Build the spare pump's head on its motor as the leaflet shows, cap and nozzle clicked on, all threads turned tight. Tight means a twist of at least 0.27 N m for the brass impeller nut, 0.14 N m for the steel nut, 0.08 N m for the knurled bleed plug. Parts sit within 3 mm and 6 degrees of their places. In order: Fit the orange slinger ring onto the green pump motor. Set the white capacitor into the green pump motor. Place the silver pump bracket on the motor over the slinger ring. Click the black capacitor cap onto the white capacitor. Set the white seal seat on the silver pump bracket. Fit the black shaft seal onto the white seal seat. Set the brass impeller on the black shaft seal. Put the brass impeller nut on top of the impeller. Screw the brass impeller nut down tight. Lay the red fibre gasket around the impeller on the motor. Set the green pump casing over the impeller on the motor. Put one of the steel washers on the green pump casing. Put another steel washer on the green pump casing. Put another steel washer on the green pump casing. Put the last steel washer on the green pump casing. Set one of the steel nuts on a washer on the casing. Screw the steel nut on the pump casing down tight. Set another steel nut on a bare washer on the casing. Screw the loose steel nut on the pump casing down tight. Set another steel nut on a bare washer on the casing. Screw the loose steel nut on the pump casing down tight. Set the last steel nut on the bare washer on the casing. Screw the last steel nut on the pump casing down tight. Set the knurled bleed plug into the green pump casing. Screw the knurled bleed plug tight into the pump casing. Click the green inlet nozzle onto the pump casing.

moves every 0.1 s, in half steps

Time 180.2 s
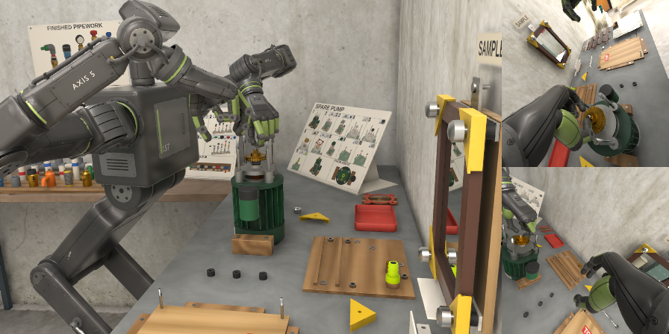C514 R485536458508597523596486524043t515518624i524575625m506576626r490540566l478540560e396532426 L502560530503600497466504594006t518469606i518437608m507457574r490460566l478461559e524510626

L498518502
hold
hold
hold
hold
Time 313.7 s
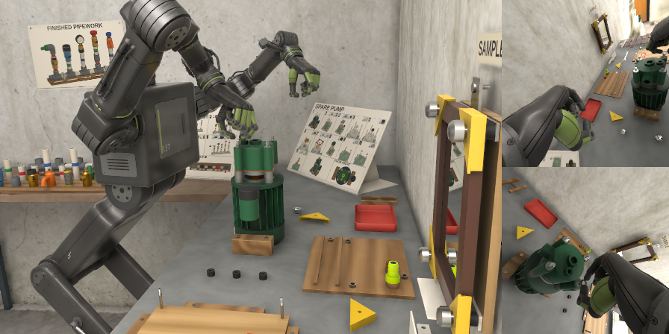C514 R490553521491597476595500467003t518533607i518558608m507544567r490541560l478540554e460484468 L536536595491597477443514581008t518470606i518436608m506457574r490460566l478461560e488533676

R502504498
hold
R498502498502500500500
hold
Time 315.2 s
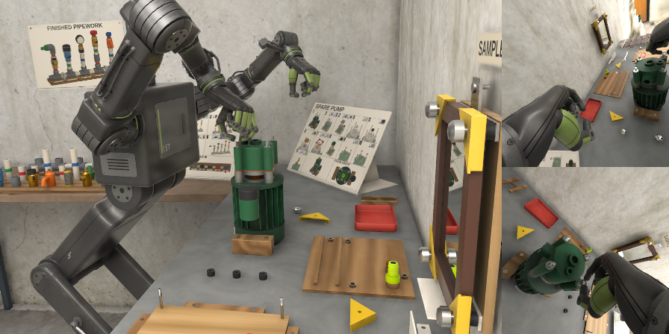C514 R490554521491597477595500467003t518533607i518558608m507544567r490541560l478540554e460485467 L536536595491597477443514581008t518470606i518436608m506457574r490460566l478461560e488533676

R500500496
hold
R498500496
R498500496504500498500
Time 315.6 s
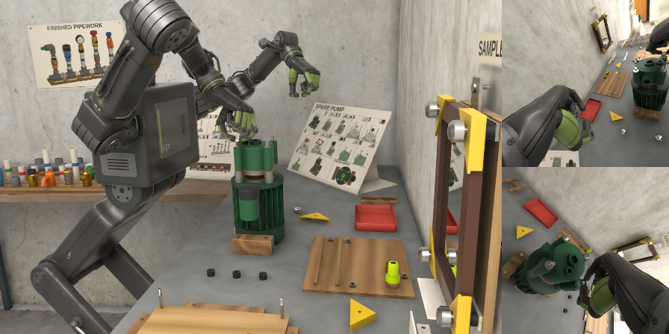C514 R490554520492597477595500467003t518533607i518558608m507544567r490541560l478540554e460485467 L536536595491597477443514581008t518470606i518436608m506457574r490460566l478461560e488533676

R498500496508500498500
hold
hold
hold
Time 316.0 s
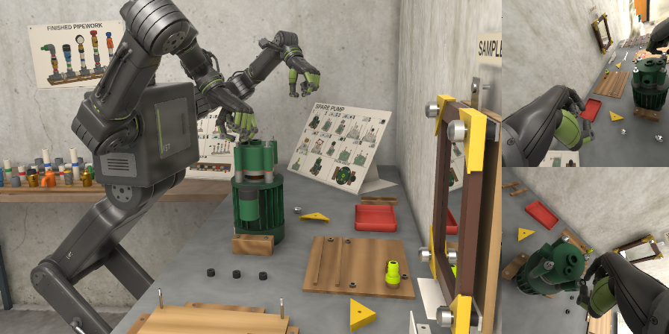C514 R490555520493598480595501467003t518533607i518557608m507544567r490541560l478540554e459486465 L536536595491597477443514581008t518470606i518436608m506457574r490460566l478461560e488533676

hold
R498500498508500498500
R498500496516500495500
R498500494520500493500
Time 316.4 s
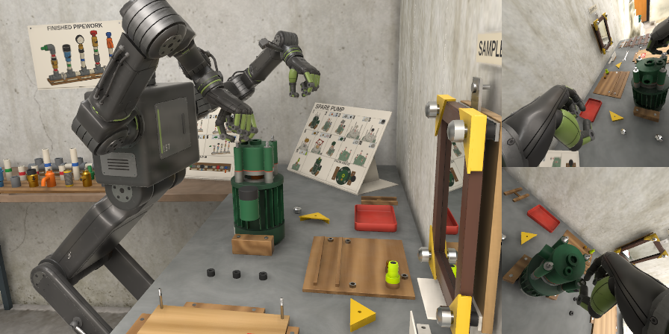C514 R490555520495599487595501467003t518533607i518557608m507544567r490541560l478540554e458487462 L536536595491597477443514581008t518470606i518436608m506457574r490460566l478461560e488533676

R498500496520500493500
R496500498518500495500
R498500498514500495500
R498500498508500498500
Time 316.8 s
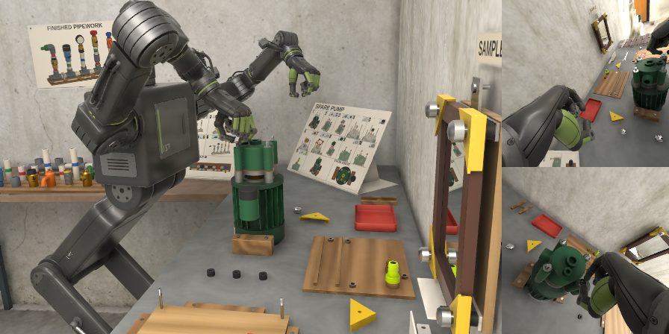C514 R490555520499600499595500468003t518533607i518557608m507544567r490541560l478540554e455491455 L536536595491597477443514581008t518470606i518436608m506457574r490460566l478461560e488533676

hold
Rt499503499r500500501l501500501
hold
hold
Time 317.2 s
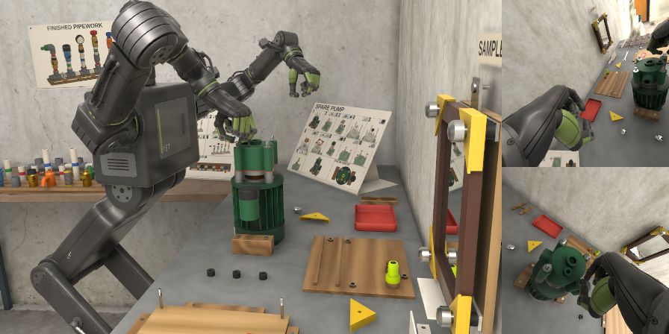C514 R490555520499600499595501467003t517533607i518557608m507544567r490541561l479540555e455491454 L536536595491597477443514581008t518470606i518436608m506457574r490460566l478461560e488533676

R498500498502500498500
R500502498504500498500
R500504498
R498506498
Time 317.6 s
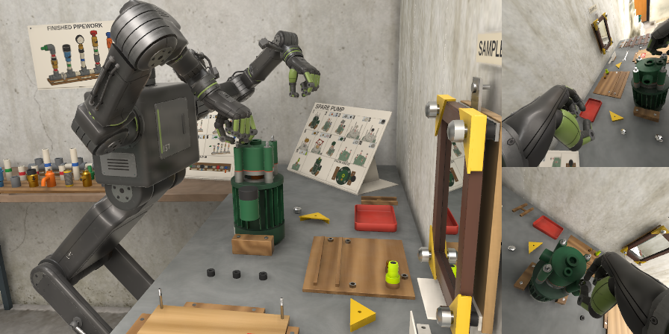C514 R490556520500600501595500467003t517533607i518557608m507544567r490541561l479540555e455492454 L536536595491597477443514581008t518470606i518436608m506457574r490460566l478461560e488533676

R498506498
R498506500498500500500
R498504500
R500502498
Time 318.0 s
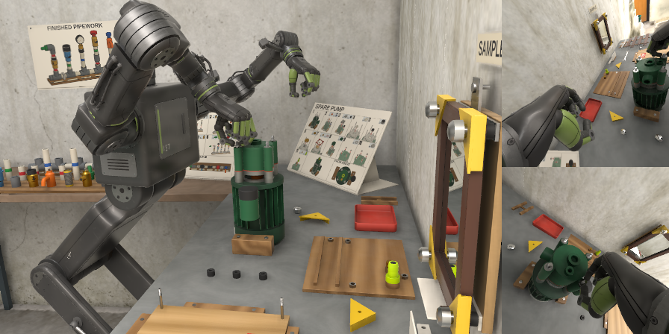C514 R490558521500600500595500467003t517533607i518557608m507544567r490541561l479540555e456492454 L536536595491597477443514581008t518470606i518436608m506457574r490460566l478461560e488533676

R500502498
R498502498
hold
hold
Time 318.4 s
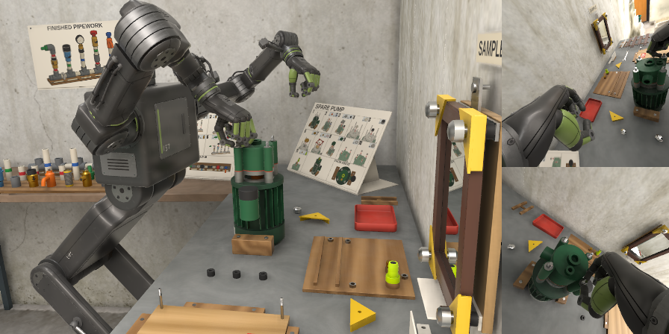C514 R490558520500600500595500467003t517533607i518557608m507544567r490541561l479540555e456492454 L536536595491597477443514581008t518470606i518436608m506457574r490460566l478461560e488533676

hold
Rt500501499i500499499
Rt499500500i500499500
Rt500498500i500502500
Rt500495501i499504500
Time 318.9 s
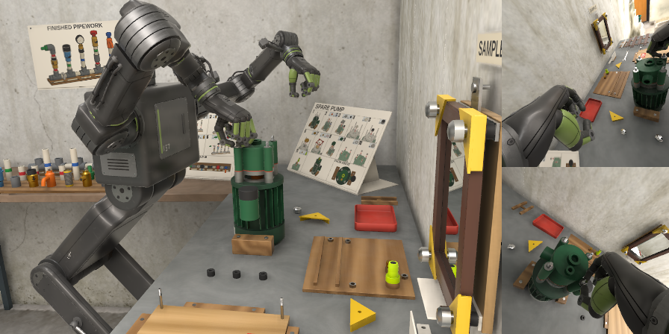C514 R490558520500600500595500467003t516533607i518558608m507544567r490541561l479540555e456492454 L536536595491597477443514581008t518470606i518436608m506457574r490460566l478461560e488533676

Rt500496500i499506500m500500501
Rt501499500m500500502r500500502l500500502
Rt501501499m500499505r500499503l500500503
Rm500499505r500498503
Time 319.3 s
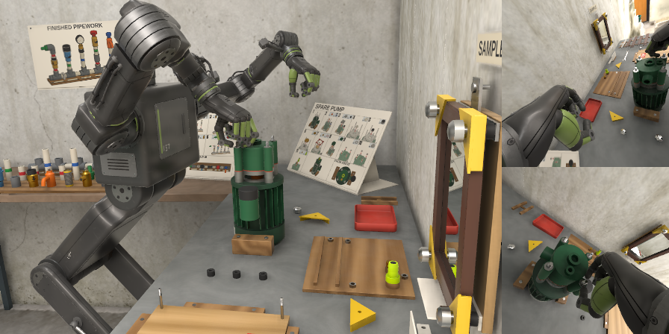C514 R490558520500600500595500467009t517530607i518563608m507544570r490541562l479540556e456492454 L536536595491597477443514581008t518470606i518436608m506457574r490460566l478461560e488533676

R498488498r500499503
R500472498m500500502l500500502
R515460483500496500500t500498500i500502499
R538454456500488500500r500500501e461518454
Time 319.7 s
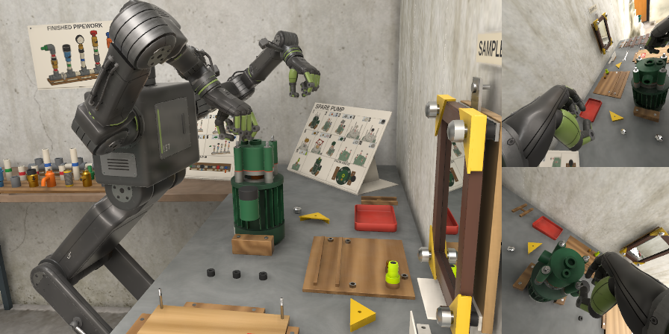C514 R491553519499600500595500469009t517530606i518564608m507543573r490540565l478540559e453492452 L536536595491597477443514581008t518470606i518436608m506457574r490460566l478461560e488533676

R562456432500478500500t500498500l500499501e452540435
R578462416500470498500i500501500m500500501e452556431
R583476407500462498500e458566436
R585496407500456498500l501500500e469570448
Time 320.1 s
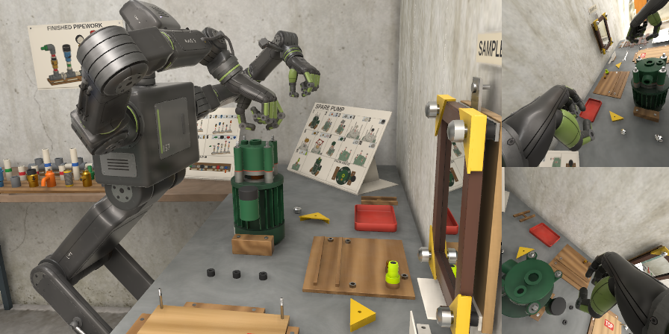C514 R506546503499600500599501489011t517528606i518566607m507543574r490540566l478539560e443503438 L536536595491597477443514581008t518470606i518436608m506457574r490460566l478461560e488533676

R581524411498452498500e480572459
R576554420498450498500e488572467
R564576430500450498500
R557594439500452498500
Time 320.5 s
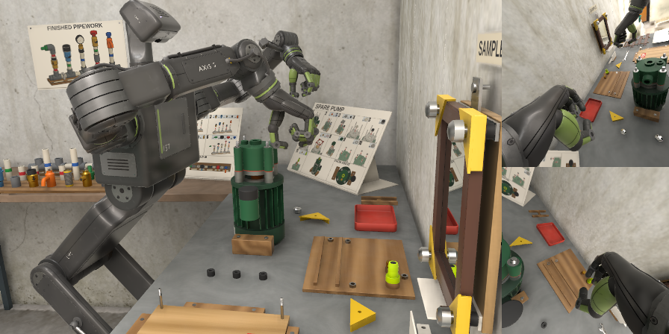C514 R522556485498600500597502525012t517528606i518566608m507543574r490540566l479539560e441518431 L536536595491597477443514581008t518470606i518436608m506457574r490460566l478461560e488533676

R551602443500454498500
R549604447500454498500
R549604447498456498500
R551604447498458498500e543556516
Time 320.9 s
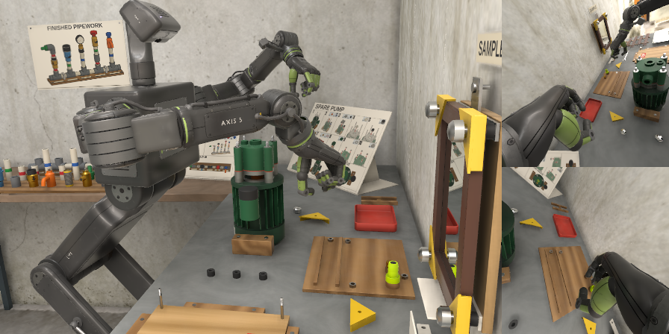C514 R533579473498600500583502556012t517528606i518566608m507543574r490540566l479539560e446533431 L536536595491597477443514581008t518470606i518436608m506457574r490460566l478461560e488533676

R551602445498462498500
R549602445498464498500
R541596452500470498500
R534582462500476498500
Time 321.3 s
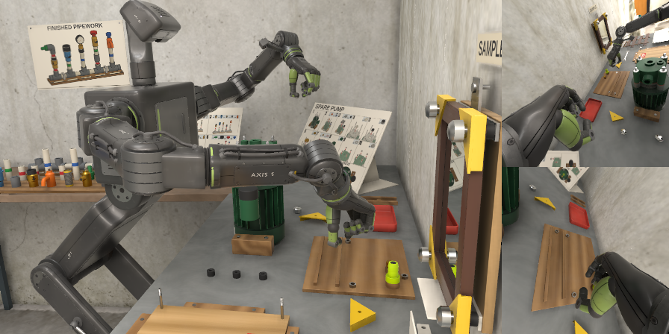C514 R544601462498600500566501575012t517528606i518566608m507543574r490540566l479539560e457546437 L537537595491597477443514581008t518470606i518436608m506457574r490460566l478461560e488533676

R523564473498486498500
R509546485498494498500
R502528494
R500510498
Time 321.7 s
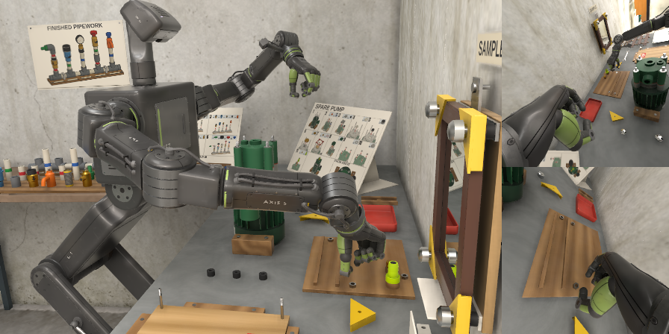C514 R547612459498600500560501580012t517528606i518566608m507543574r490540566l479539560e462552442 L536536595491597477443514581008t518470606i518436608m506457574r490460566l478461560e488533676

hold
hold
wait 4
R496498500
hold
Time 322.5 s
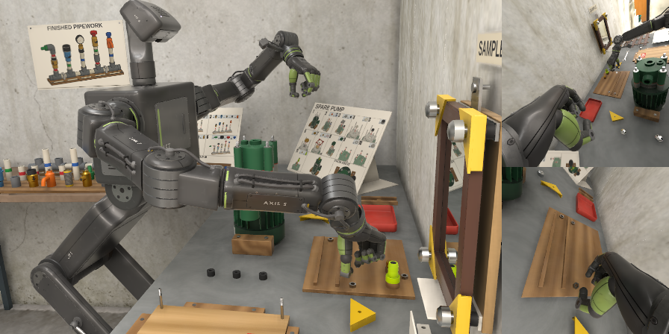C514 R547612459499600499560501580012t517528606i518566608m507543574r490540566l479539560e462552442 L537536595491597477443514581008t518470606i518436608m506457574r490460566l478461560e488533676

hold
hold
R498510500
R498524500e506508506
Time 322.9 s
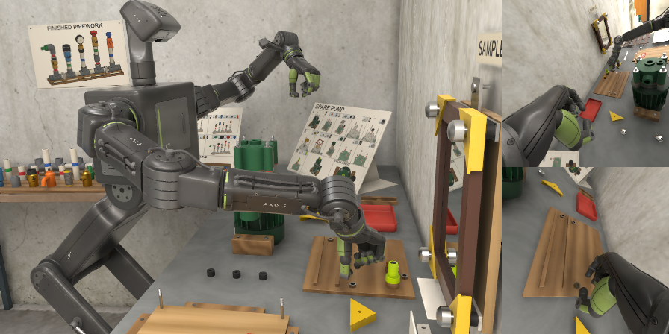C514 R547614459499600499560502580012t517528606i518566608m507543574r490540566l479539560e462553442 L536536595491597477443514581008t518470606i518436608m506457574r490460566l478461560e488533676

R496532500500498500500e508512508
R498530500e504512508
R498528500
R498522500
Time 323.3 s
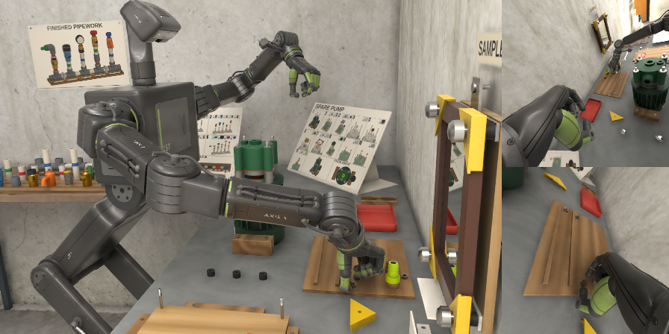C514 R547620459499600499560502580012t517528606i518566608m507543574r490540566l479539560e463555443 L537536595491597477443514581008t518470606i518436608m506457574r490460566l478461560e488533676

R498512500
hold
hold
Rt500505500i500496501
hold
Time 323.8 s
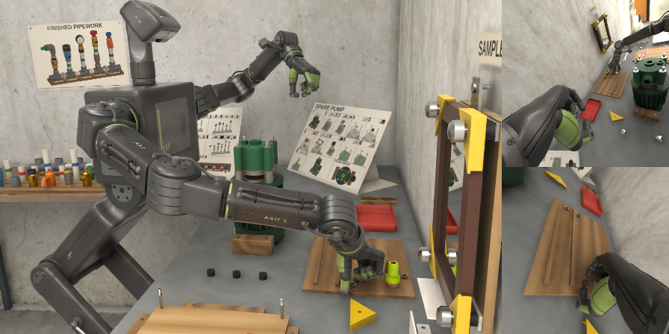C514 R547622459499600499560501580011t517528606i518565607m507543574r490540566l479539560e463556444 L536536595491597477443514581008t518470606i518436608m506457574r490460566l478461560e488533676

Ri500496501
Ri501495500
Rt500501500i501495500
Rt500501500i501495500
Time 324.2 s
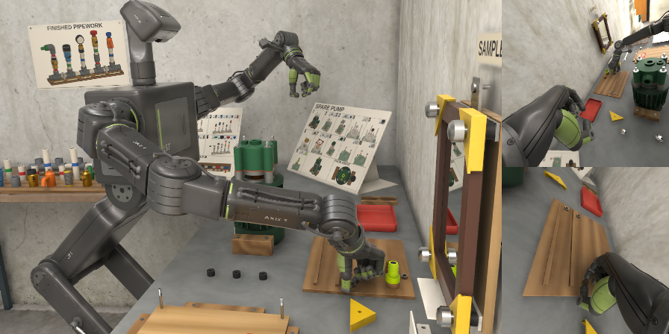C514 R547622459499600499560501580003t517533606i518560607m507543574r490540566l479539560e463556444 L537536595491597477443514581008t518470606i518436608m506457574r490460566l478461560e488533676

Rt500501500i499500500
Rt500500499i500499499m500500499
Rt500503498i500497498m500500497r500501498l500500498
Rt501504497i501495497r500500497
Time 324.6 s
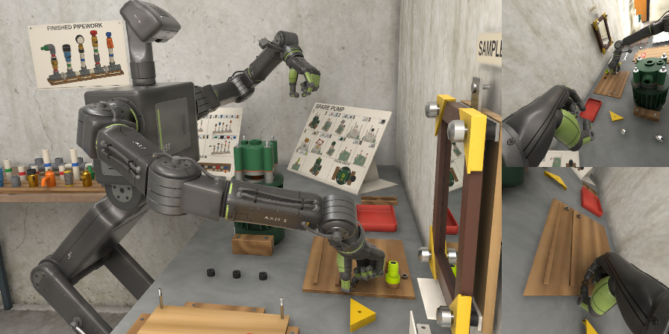C514 R547622459499600499560501580003t517533606i518559607m507543573r490540566l479539559e463556444 L536536595491597477443514581008t518470606i518436608m506457574r490460566l478461560e488533676

Ri501495498m500500497l501500497
Rt501505498i501494498m500500497r500500497
Rm500500497r500500497l501500497
Rm500500497
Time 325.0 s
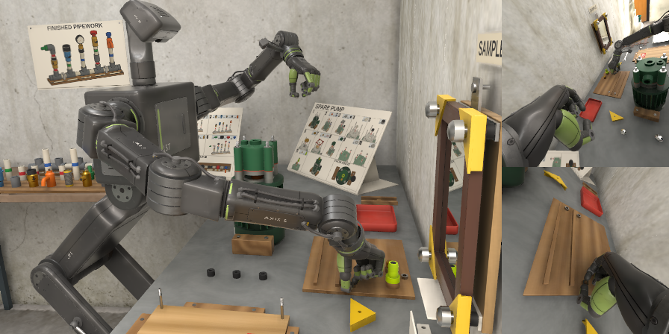C514 R547622459499600499560501580002t518534606i518558607m507543569r490540562l479539556e463556444 L536536595491597477443514581008t518470606i518436608m506457574r490460566l478461560e488533676

Rt500505498m500500497r500500497l500500498
R496498498m500500497l500500498
R496492498
R498484498m500500497r500501498l500501498
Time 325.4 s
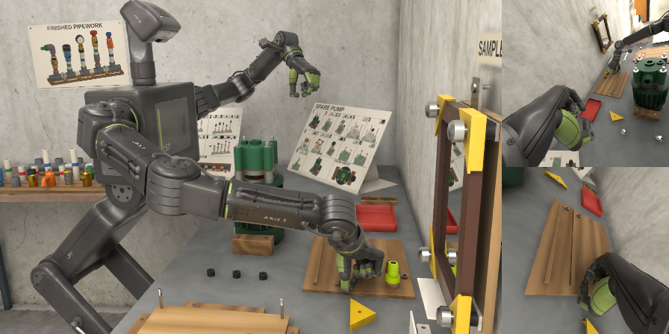C514 R546621459498600499560502580002t518534606i518558607m507543566r491540559l479539554e463556444 L537536595491597477443514581008t518470606i518436608m506457574r490460566l478461560e488533676

R500472500
R498460502
R489438513m500501499r499501499l500501499
R479414525498500498500
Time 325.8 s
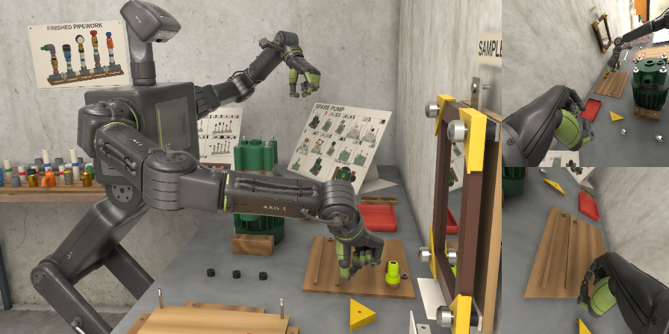C514 R546613460498600499560502580002t518534606i518558607m507544564r490541558l479541552e461552441 L537536595491597477443514581008t518470606i518436608m506457574r490460566l478461560e488533676

R470396540498502494500e460440462
R461390552498502494500m500501499r500501499l500501499
R457386558496502494500
R459388558496502494500
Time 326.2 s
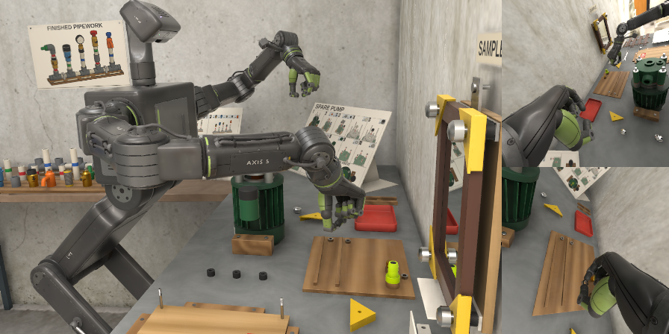C514 R539591470503600496561502579003t518534606i518558607m507545563r490542556l478542551e453540434 L536536595491597477443514581008t518470606i518436608m506457574r490460566l478461560e488533676

R459386558496502492500
R457388556494502492500e480442493
R457390558494502492500e484438499
R455394561496504492500e488444503
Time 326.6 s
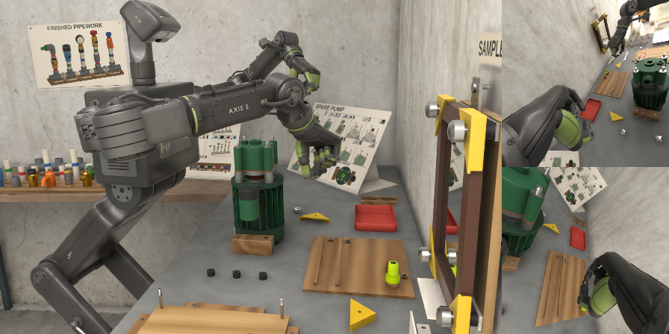C514 R531566483509599491563502578003t518534606i518558607m507545563r490542556l478542551e448527432 L536536595491597477443514581008t518470606i518436608m506457574r490460566l478461560e488533676

R446408573496504492500e490446507
R439426585494502492500
R429456598494502494500
R427480602496502494500
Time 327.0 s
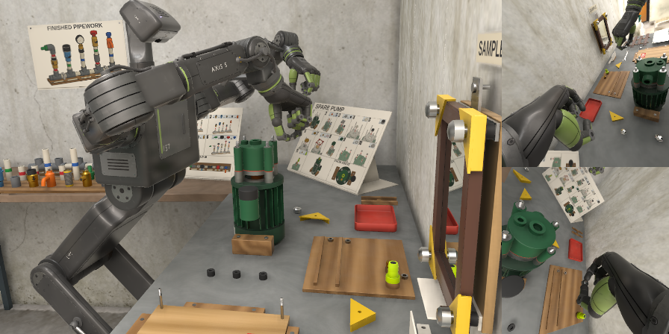C514 R522551498514598486565501576003t518534606i518558607m507545562r490542556l478542551e447516434 L536536595491597477443514581008t518470606i518436608m506457574r490460566l478461560e488533676

R435496594498502496500
R446504575498502498500e517466521
R464514546
R483520521
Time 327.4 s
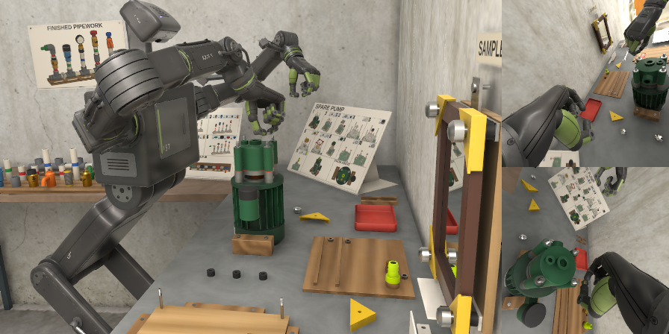C514 R509552517517597483566502575003t518534606i518558607m507545562r490542556l478542551e451510439 L536536595491597477443514581008t518470606i518436608m506457574r490460566l478461560e488533676

R492514504
hold
hold
R500498500
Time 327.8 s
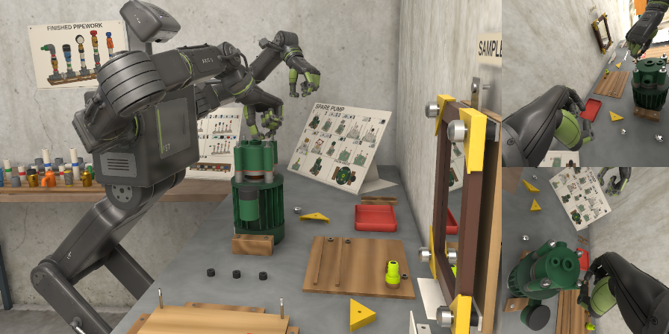C514 R508554518517597483566502575003t518534606i518558607m507545562r490542556l478542551e451510439 L536536595491597477443514581008t518470606i518436608m506457574r490460566l478461560e488533676

hold
hold
hold
hold
R498498498500500498500
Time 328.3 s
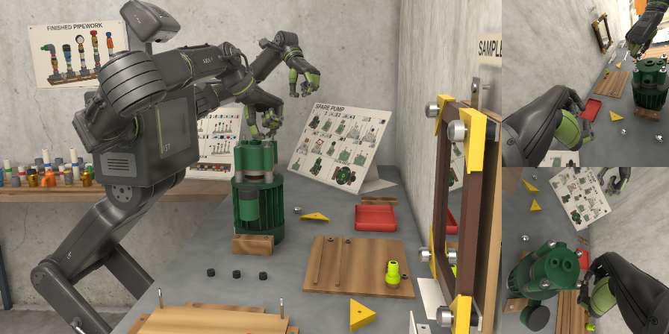C514 R508554518517597483566502575003t518534606i518558607m507545562r490542556l478542551e451510439 L536536595491597477443514581008t518470606i518436608m506457574r490460566l478461560e488533676

R498500498
R498502498
R498504496
R498504496
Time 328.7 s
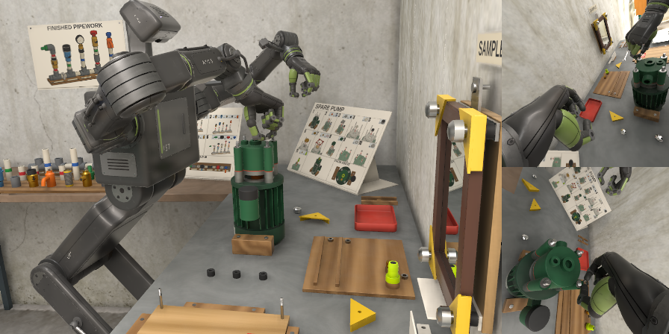C514 R508554517517597483566501575003t518534606i518558607m507545562r490542556l478542551e451511439 L536536595491597477443514581008t518470606i518436608m506457574r490460566l478461560e488533676

R498504498
hold
hold
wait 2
R500500498
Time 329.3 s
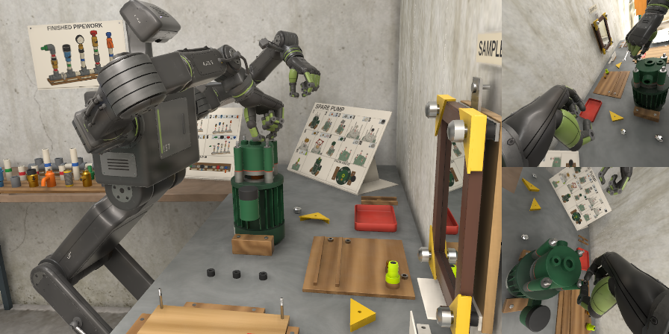C514 R508555518517597483566501575003t518534606i518558607m507545562r490542556l478542551e451511439 L536536595491597477443514581008t518470606i518436608m506457574r490460566l478461560e488533676

hold
R500500498
R500500496500500502500
R500500496502500504500
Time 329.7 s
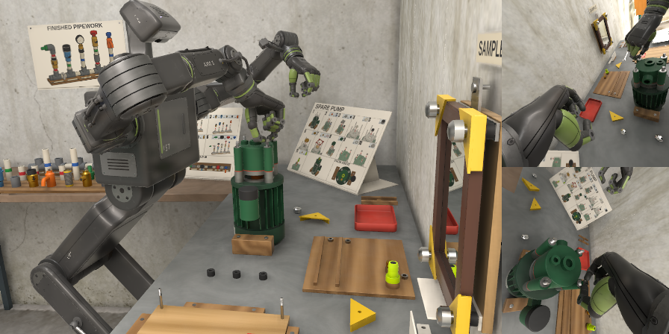C514 R509555517516597483566502575003t518534606i518558607m507545562r490542556l478542551e452511439 L536536595491597477443514581008t518470606i518436608m506457574r490460566l478461560e488533676

R500500496509500512500
R500500496517500517500
R500502496517500519500
R500502496515500517500
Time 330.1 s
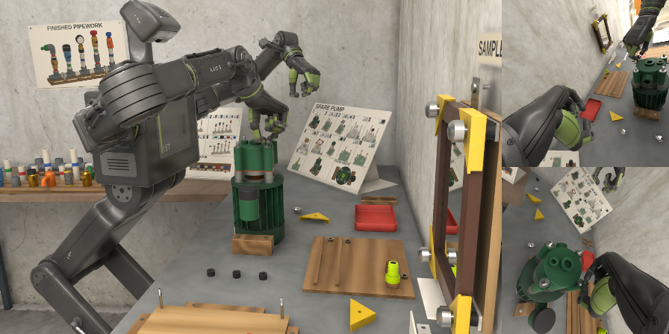C514 R509556517505600494566502575003t518534606i518558607m507545562r490542556l478542551e452515437 L536536595491597477443514581008t518470606i518436608m506457574r490460566l478461560e488533676

R500502498511500513500
R498502498509500510500
hold
hold
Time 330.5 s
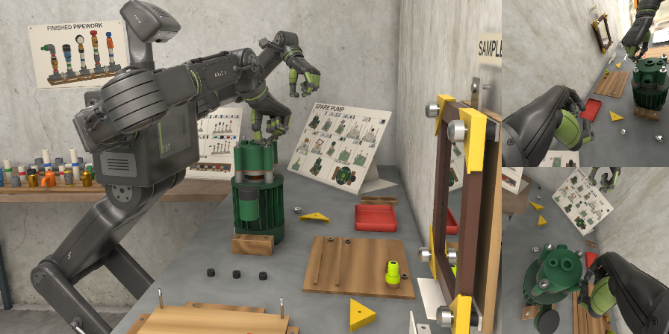C514 R509557517499600499565502576003t518534606i518558607m507545562r490542556l478542551e452517437 L537536595491597477443514581008t518470606i518436608m506457574r490460566l478461560e488533676

hold
R496500500
R496504500
R498504498
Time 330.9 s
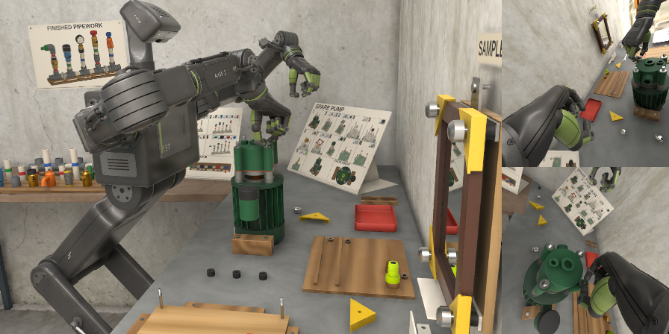C514 R509557518499600499566502576003t518534606i518558608m507545562r490542556l478542551e452518437 L537536595491597477443514581008t518470606i518436608m506457574r490460566l478461560e488533676

R498502498
R496502498t499504498i501493496r500501499
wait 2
R496500498500538500500t500506498i502492496e490472503
R496500496500576500500
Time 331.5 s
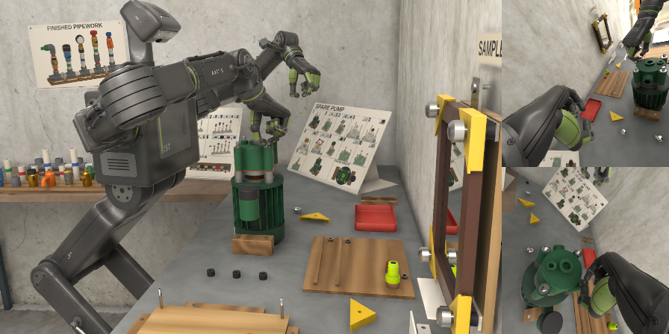C514 R509557518499600499573502569003t517534606i518558607m507545562r490543556l478542551e452516437 L537536595491597477443514581008t518470606i518436608m506457574r490460566l478461560e488533676

R494500496500594500500
R494500498502598500500
R494500498500600500500e531432558
R494500498500604500500
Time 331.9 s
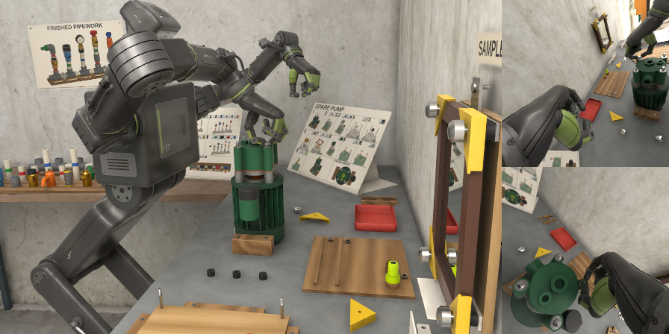C514 R508557517498600499600501495002t517534606i520558608m507545562r490543556l478542551e454503445 L536536595491597477443514581008t518470606i518436608m506457574r490460566l478461560e488533676

R494500500500608500500e547432592
R494500500500608500500
R494500500498606500500
R494500500498608500500e543468598
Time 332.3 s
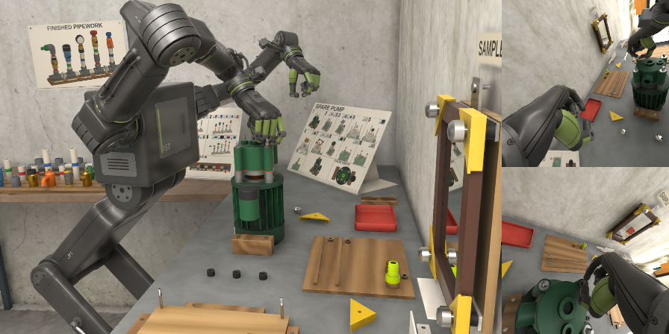C514 R508557517499600500574501432002t517534606i520558608m507545562r490543556l478542551e464491464 L536536595491597477443514581008t518470606i518436608m506457574r490460566l478461560e488533676

R494500502498608500500e531470596
R494502502498608500500e514460601
R496500502500582500500t501503499i500496498e498462582
R496500502500540500500t500501500i500500501
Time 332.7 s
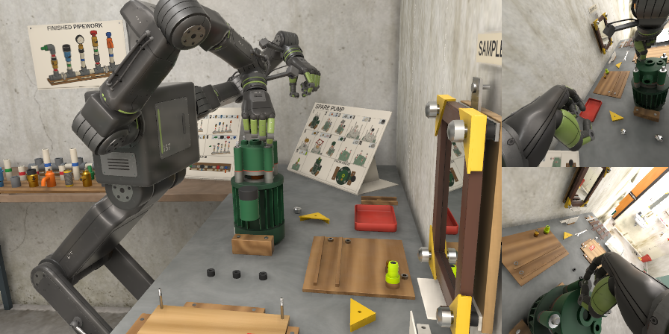C514 R507556517499600499507499400002t517534606i519558608m507545562r490543556l478542551e468484482 L537536595491597477443514581008t518470606i518436608m506457574r490460566l478461560e488533676

Rt500498500i500502500
Rt500496502i500503500
Rt500496501
Rt500498500
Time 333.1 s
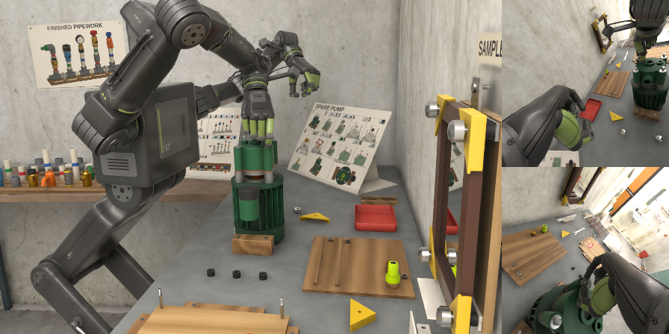C514 R507557518499600499506499400007t517531607i519561608m507545562r490543556l478542551e468483484 L536536595491597477443514581008t518470606i518436608m506457574r490460566l478461560e488533676

Rt500500499i499502500m500499504r500499504l500499503
R498498498500474500500m500498507
R500498496500428500500t501500500m500499508r500498507l501498506
R500498494502394500500m500499507r500499504l500499503e466500428
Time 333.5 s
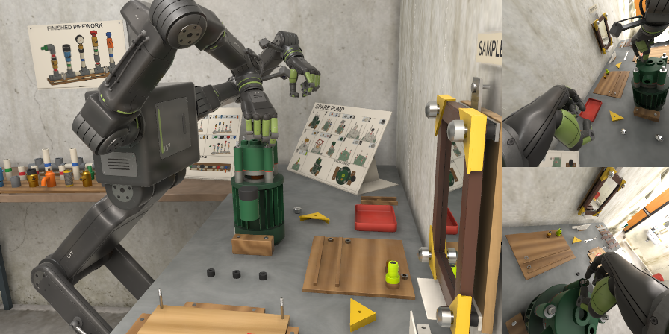C514 R508557518499600499540499408007t517531606i518563608m507543570r490541561l479540555e466483479 L537536595491597477443514581008t518470606i518436608m506456574r490460566l478461560e488533676

R498498494502382500500m500500505r500499505l500499504
R498498496502380498500l500499503
R500498500500378498500r500500503e456548388
R502498500500384498500
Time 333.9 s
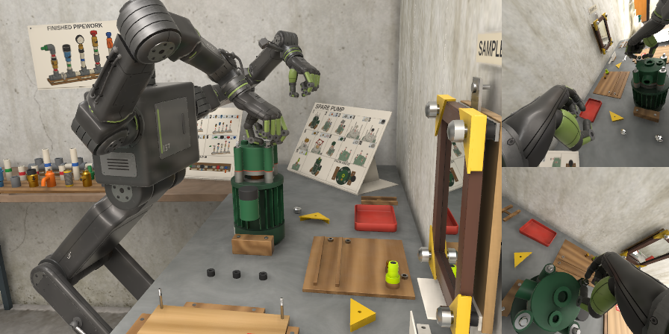C514 R508557517499600499596501473007t518531607i518563608m507543574r490540565l478539559e457489458 L536536595491597477443514581008t518470606i518436608m506456574r490460566l478461560e488533676

R502498500500392500500e457564408
R502498498500402500500
R500498498502420500500
R500498498502432500500
